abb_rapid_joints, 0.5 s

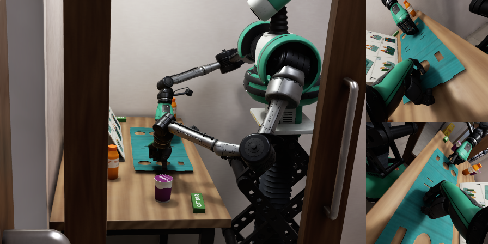R joints 34 65 -52 104 95 -64 -71, 377 -235 19, 2 -8 -100, -7 99 -9, 14, tips 15 32 124, 21 62 126, 4 62 125, -12 62 122, -28 64 109. L joints 23 33 -37 102 65 -74 -50, 397 79 5, -1 3 -100, -7 100 3, 28, tips 16 -18 108, 16 -77 109, 6 -45 64, -10 -43 58, -22 -41 52. Torso joints 298. Base. Camera 466 1771 699, -7 -95 -29, -100 6 6
T_ROB_R: MoveAbsJ [33.8,65.3,-51.6,104.4,94.6,-63.5,-71.0], vmax, fine, tool0;
T_ROB_R: g_MoveTo 14.5;
T_ROB_R: Set_thumb [15.3,32.2,124.4];
T_ROB_R: Set_index [21.2,61.6,125.6];
T_ROB_R: Set_middle [4.0,61.8,125.2];
T_ROB_R: Set_ring [-12.4,62.1,121.8];
T_ROB_R: Set_little [-27.5,64.1,109.1];
T_ROB_L: MoveAbsJ [23.4,33.0,-37.0,102.0,64.8,-73.8,-50.1], vmax, fine, tool0;
T_ROB_L: g_MoveTo 28.2;
T_ROB_L: Set_thumb [15.7,-17.6,107.8];
T_ROB_L: Set_index [16.1,-77.0,108.6];
T_ROB_L: Set_middle [6.4,-44.6,63.8];
T_ROB_L: Set_ring [-10.1,-42.8,57.6];
T_ROB_L: Set_little [-22.0,-41.5,52.4];
Set_torso [297.5];
Set_base [0.0,0.0,0.0];

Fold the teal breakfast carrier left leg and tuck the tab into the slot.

T_ROB_R: MoveAbsJ [33.3,64.8,-52.2,103.6,93.7,-62.8,-71.4], vmax, fine, tool0;
T_ROB_R: g_MoveTo 23.4;
T_ROB_R: Set_thumb [15.2,32.3,124.4];
T_ROB_R: Set_index [22.1,79.3,128.9];
T_ROB_R: Set_middle [4.0,61.3,125.7];
T_ROB_R: Set_little [-27.5,64.0,109.1];
T_ROB_L: MoveAbsJ [34.5,28.0,-44.9,104.0,55.1,-88.8,-36.0], vmax, fine, tool0;
T_ROB_L: g_MoveTo 13.5;
T_ROB_L: Set_thumb [17.9,-35.5,101.7];
T_ROB_L: Set_index [19.4,-59.0,101.4];
T_ROB_L: Set_middle [6.3,-44.6,64.2];
T_ROB_L: Set_ring [-9.9,-43.2,56.0];
T_ROB_L: Set_little [-21.8,-41.5,52.0];
Set_base [0.0,-0.2,0.0];
